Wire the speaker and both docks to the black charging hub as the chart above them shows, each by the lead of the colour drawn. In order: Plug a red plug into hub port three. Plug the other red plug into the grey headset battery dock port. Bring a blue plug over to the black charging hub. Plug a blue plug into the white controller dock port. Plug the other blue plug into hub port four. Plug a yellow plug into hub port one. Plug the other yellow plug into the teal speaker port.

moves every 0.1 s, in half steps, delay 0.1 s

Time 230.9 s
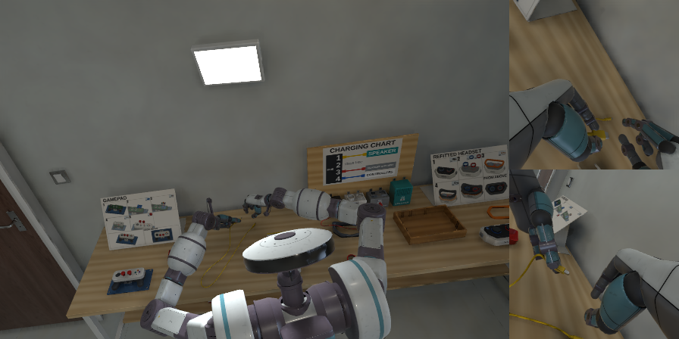C535 R456814596472594519425467557009t521537653i523580655m509554593e590766513 L436807574584541535553428455002t520457653i525426655m509444579e365802441

R507540543484488473500
R507540543484486473500
R507540542484488475500
R505532534487490478500t500499500
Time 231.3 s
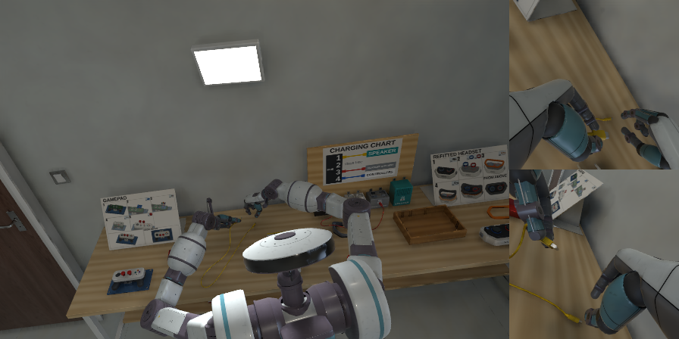C535 R458823605490599505415489552009t521537653i523580655m509554593e575761518 L436807574584541535553428455002t521457653i525426655m509444579e365802441

R503522522490492484500
R502510512
hold
hold
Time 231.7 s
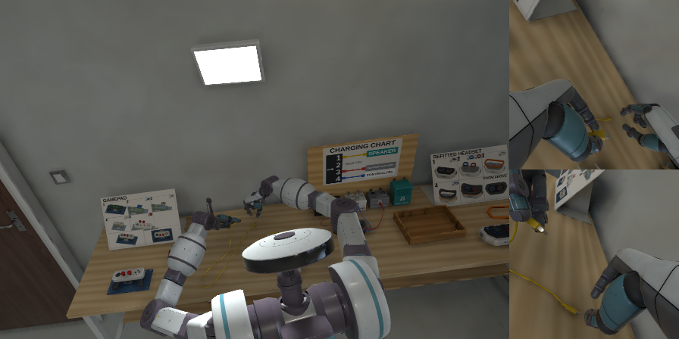C535 R459828609499600499412500548010t521536653i523580655m509554593e563761520 L436807575584541535553428455002t521457653i525426655m509444579e365802441

hold
hold
Rt500495502i499507502 Lt507480493
Rt500482503i498524503
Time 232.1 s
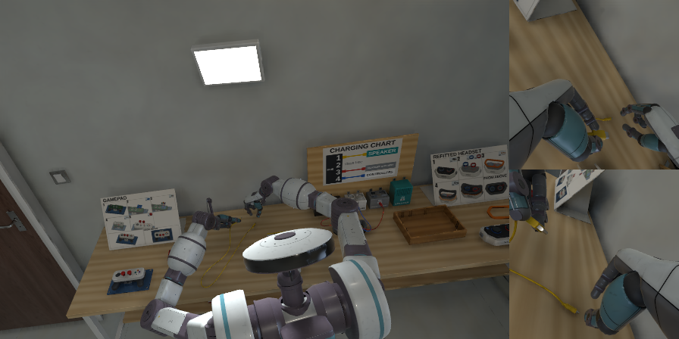C535 R459827609499600499412500548010t521536653i523580655m509554593e563761520 L436807574584541535553428455002t521457653i525426655m509444579e365802441

Rt500464502i498531502
Rt501459498i500534498
Ri500527495
Rt500483496i500518496
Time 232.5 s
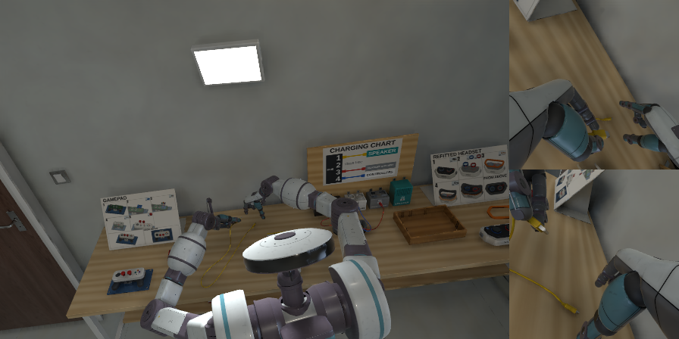C535 R459827609499600499412500548067t521498655i522616656m509554593e563761520 L436807574584541535553428455002t523458653i525426655m509444579e365802441

Rt500492498
hold
Rt500502501i500499501
R500502500t500507501i500497501
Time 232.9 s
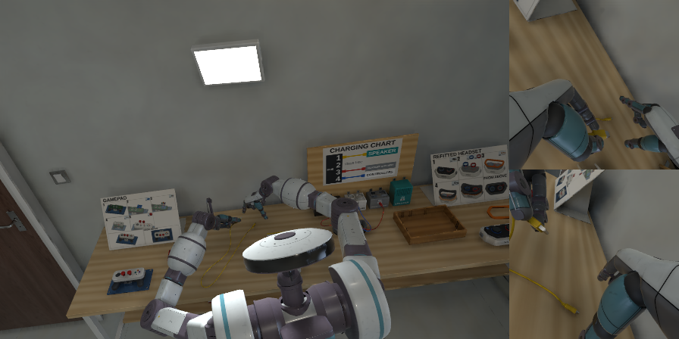C535 R459827609499600499412500548084t522487652i521628653m509554593e563761520 L436807574584541535553428455002t523458653i525426655m509444579e365802441

R500504500t500510501i500493501
R500506500t500512501i500490501
R500506498t500510500i500489500
R498508498t500506500i500490500
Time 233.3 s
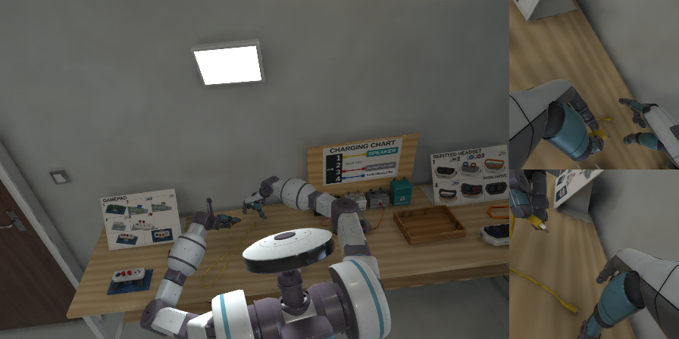C535 R459828609499600499413500548068t522497653i522618655m509554593e563762520 L436807574584541535553428455002t523458653i525426655m509444579e365802441

R500508500i500490500
R500508500t500501498i500490499 Lt503480493
R500508498t499505500i500489493e498494502
R498508498t500508500i502490487e498494500
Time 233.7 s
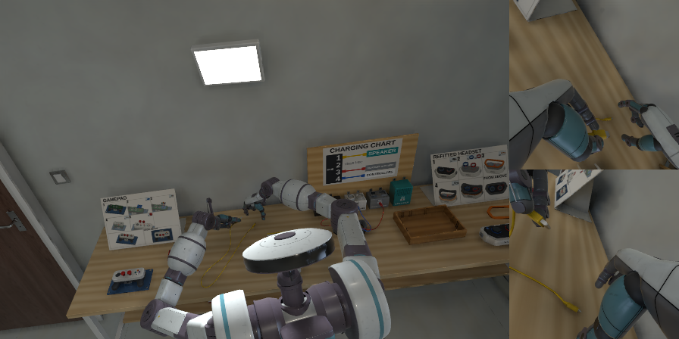C535 R459830609499600499413500548056t522503653i522605654m509554593e563762520 L436807574584541535553428455002t522457653i525426655m509444579e365802441

R500506498t500509498i503491483e498500500
R500508498t501510492i503492487e498506500
R500508500t502511486i502491494
R500508498t502511482i501490498
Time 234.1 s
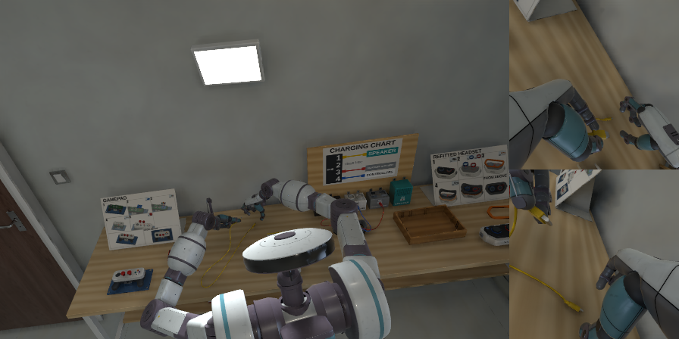C535 R459832608500600499412500548037t522515649i525591636m509554593e563762520 L436807574584541535553428455002t522457653i525426655m509444579e365802441

R500506498t501509487i501490500
R500508498t500509493i500495500
R500508500t500509498i500496500
R498508500t500508500
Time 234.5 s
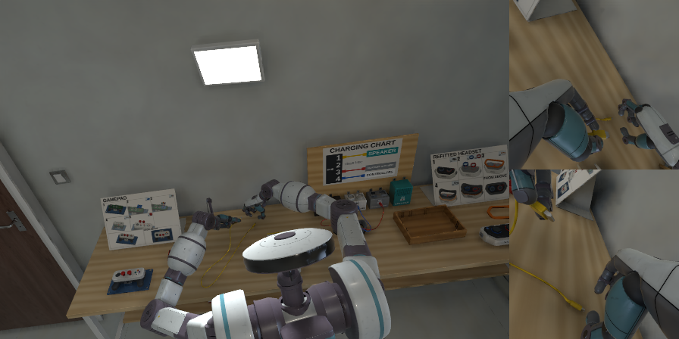C535 R459833608499600499412500548019t524528633i526581635m509554593e563763519 L436807574584541535553428455002t522457653i525426655m509444579e365802441

R498508498t500503500
R500506498t500502500
R500504500t500502500
R500502500t501500500
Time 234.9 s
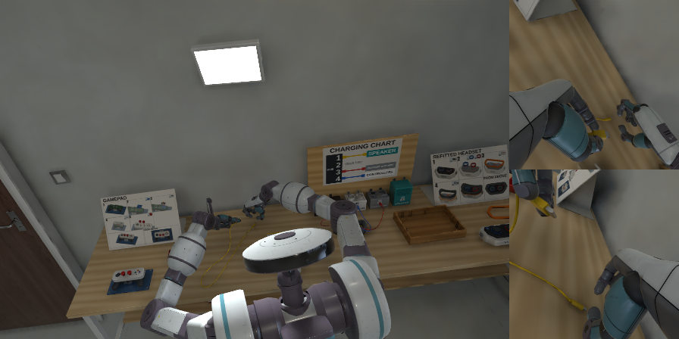C535 R459835608500600499412500548013t524534633i526580635m509554593e562764519 L436807574584541535553428455002t522457653i525426655m509444579e365802441

Rt501501499i501498499m500500499
Rt500501500i500501500m500501500
Rt500501500i500499500
R500502500t500503499i500497499m500500499
R499510496t501505498i501495498m500499496
